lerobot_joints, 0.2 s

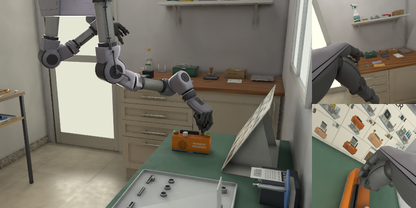R joints -2 -1 78 -38 -64 80, 414 -357 103, 0 1 -100, 40 -92 -1, 3, tips 14 37 123, 21 52 124, 5 58 125, -11 41 60, -27 38 54. L joints -15 9 140 -18 -62 56, 438 332 452, 62 -12 -77, -64 -66 -41, 96, tips 15 13 123, 26 -106 124, 5 -107 125, -16 -106 122, -40 -102 103. Torso joints 711. Base. Camera -487 -1280 550, 56 79 -26, 81 -58 -1
{"right_j1.pos": -2.3, "right_j2.pos": -0.5, "right_j3.pos": 77.8, "right_j4.pos": -37.9, "right_j5.pos": -64.2, "right_j6.pos": 79.9, "right_grip.pos": 3, "right_thumb_x.pos": 14.2, "right_thumb_y.pos": 37.2, "right_thumb_z.pos": 123.4, "right_index_x.pos": 20.9, "right_index_y.pos": 52.1, "right_index_z.pos": 124.4, "right_middle_x.pos": 5.0, "right_middle_y.pos": 57.6, "right_middle_z.pos": 125.0, "right_ring_x.pos": -11.5, "right_ring_y.pos": 40.5, "right_ring_z.pos": 59.6, "right_little_x.pos": -27.2, "right_little_y.pos": 37.9, "right_little_z.pos": 54.3, "left_j1.pos": -14.5, "left_j2.pos": 8.7, "left_j3.pos": 140.0, "left_j4.pos": -17.9, "left_j5.pos": -62.1, "left_j6.pos": 56.2, "left_grip.pos": 100, "left_thumb_x.pos": 15.2, "left_thumb_y.pos": 12.5, "left_thumb_z.pos": 122.8, "left_index_x.pos": 26.0, "left_index_y.pos": -105.8, "left_index_z.pos": 124.3, "left_middle_x.pos": 5.0, "left_middle_y.pos": -106.6, "left_middle_z.pos": 124.9, "left_ring_x.pos": -16.1, "left_ring_y.pos": -106.4, "left_ring_z.pos": 121.7, "left_little_x.pos": -39.7, "left_little_y.pos": -102.1, "left_little_z.pos": 103.2, "t1.pos": 710.9, "forward.pos": 0.0, "left.pos": 0.0, "turn_left.pos": 0.0}

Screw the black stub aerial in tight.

{"right_j1.pos": 3.9, "right_j2.pos": -2.1, "right_j3.pos": 70.3, "right_j4.pos": -40.2, "right_j5.pos": -76.4, "right_j6.pos": 98.2, "right_grip.pos": 0, "right_thumb_x.pos": 18.6, "right_thumb_y.pos": 62.0, "right_thumb_z.pos": 112.4, "right_index_x.pos": 19.9, "right_index_y.pos": 42.1, "right_index_z.pos": 120.1, "right_middle_x.pos": 5.0, "right_middle_y.pos": 43.6, "right_middle_z.pos": 118.0, "right_ring_x.pos": -11.5, "right_ring_y.pos": 41.0, "right_ring_z.pos": 58.0, "right_little_x.pos": -27.2, "right_little_y.pos": 39.0, "right_little_z.pos": 52.3, "left_j1.pos": -14.6, "left_j2.pos": 8.7, "left_j3.pos": 140.1, "left_j4.pos": -17.8, "left_j5.pos": -62.2, "left_j6.pos": 56.2, "left_grip.pos": 100, "left_thumb_x.pos": 14.5, "left_thumb_y.pos": 12.5, "left_thumb_z.pos": 123.0, "left_index_x.pos": 26.0, "left_index_y.pos": -105.1, "left_index_z.pos": 124.2, "left_middle_x.pos": 5.0, "left_middle_y.pos": -106.7, "left_middle_z.pos": 124.8, "left_ring_x.pos": -16.1, "left_ring_y.pos": -106.4, "left_ring_z.pos": 121.6, "left_little_x.pos": -39.7, "left_little_y.pos": -102.0, "left_little_z.pos": 103.2, "t1.pos": 710.7, "forward.pos": 0.0, "left.pos": 0.0, "turn_left.pos": 0.0}
